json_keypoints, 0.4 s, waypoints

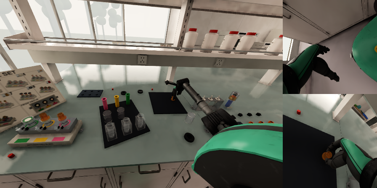R 537 -670 883, 0 0 -100, 67 -74 0, 19, tips 15 29 124, 24 64 126, 6 62 125, -10 40 63, -21 39 56. L 131 312 419, -13 16 -98, -99 7 14, 96, tips 15 12 123, 21 -106 124, 4 -106 125, -13 -107 122, -28 -104 102. Base. Head -32 28. Camera 122 -48 1343, 70 -47 -54, -53 -85 5
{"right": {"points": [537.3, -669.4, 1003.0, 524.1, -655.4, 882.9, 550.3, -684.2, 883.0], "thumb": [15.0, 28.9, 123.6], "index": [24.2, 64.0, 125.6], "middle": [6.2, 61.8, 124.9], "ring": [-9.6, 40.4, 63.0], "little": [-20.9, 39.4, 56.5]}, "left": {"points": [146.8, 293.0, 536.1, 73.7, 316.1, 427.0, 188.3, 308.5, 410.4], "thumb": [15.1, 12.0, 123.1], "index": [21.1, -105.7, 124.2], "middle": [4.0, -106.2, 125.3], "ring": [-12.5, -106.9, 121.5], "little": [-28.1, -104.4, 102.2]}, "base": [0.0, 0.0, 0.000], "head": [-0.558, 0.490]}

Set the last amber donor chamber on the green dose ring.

{"right": {"points": [534.8, -650.2, 1039.7, 526.6, -642.0, 919.7, 543.1, -659.3, 919.7], "thumb": [16.1, 35.0, 122.6], "index": [23.2, 58.0, 123.9], "middle": [6.2, 58.9, 123.8], "ring": [-9.6, 40.4, 59.0], "little": [-20.9, 39.9, 53.1]}, "left": {"points": [146.9, 293.0, 536.1, 73.8, 316.1, 427.0, 188.4, 308.5, 410.4]}}
